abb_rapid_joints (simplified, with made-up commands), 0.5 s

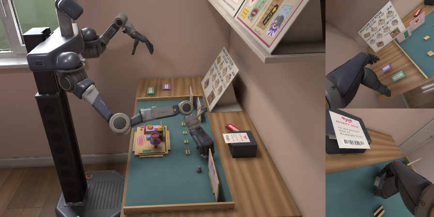R joints 29 57 -53 52 10 -75 64, 664 -354 829, 0 0 -100, 64 -77 0, 29, tips 15 17 125, 15 77 125, 7 44 74, -10 40 66, -21 39 60. L joints 91 77 -49 119 83 -98 19, 367 368 1090, 0 0 -100, -100 0 0, 96, tips 15 12 123, 21 -106 124, 4 -106 125, -13 -107 122, -28 -104 102. Torso joints 560. Base. Camera 479 -1437 1697, 0 87 -49, 100 -2 -4
T_ROB_R: MoveAbsJ [28.9,57.0,-53.4,51.6,9.7,-75.5,64.1], v10, fine, tool0;
T_ROB_R: g_MoveTo 28.8;
T_ROB_R: Set_thumb [14.6,16.6,124.6];
T_ROB_R: Set_index [14.7,77.4,125.5];
T_ROB_R: Set_middle [6.6,43.5,74.4];
T_ROB_R: Set_ring [-10.0,40.2,66.3];
T_ROB_R: Set_little [-20.9,38.9,59.7];
T_ROB_L: MoveAbsJ [91.1,76.5,-48.5,119.0,83.0,-98.2,19.2], v10, fine, tool0;
T_ROB_L: g_MoveTo 96.0;
T_ROB_L: Set_thumb [15.1,12.0,123.1];
T_ROB_L: Set_index [21.1,-105.7,124.2];
T_ROB_L: Set_middle [4.0,-106.2,125.3];
T_ROB_L: Set_ring [-12.5,-106.9,121.5];
T_ROB_L: Set_little [-28.1,-104.4,102.2];
Set_torso [560.4];
Set_base [0.0,0.0,0.0];

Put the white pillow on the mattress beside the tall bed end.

T_ROB_R: MoveAbsJ [28.7,56.8,-53.4,51.0,9.5,-74.8,64.3], v10, fine, tool0;
T_ROB_R: g_MoveTo 21.5;
T_ROB_R: Set_thumb [14.6,21.1,124.6];
T_ROB_R: Set_index [14.6,72.7,125.4];
T_ROB_R: Set_middle [6.6,43.5,74.5];
T_ROB_R: Set_ring [-10.1,40.9,65.9];
T_ROB_R: Set_little [-21.2,39.0,59.1];
T_ROB_L: MoveAbsJ [91.0,76.5,-48.6,119.0,83.0,-98.2,19.2], v10, fine, tool0;
Set_base [-0.1,0.1,0.0];
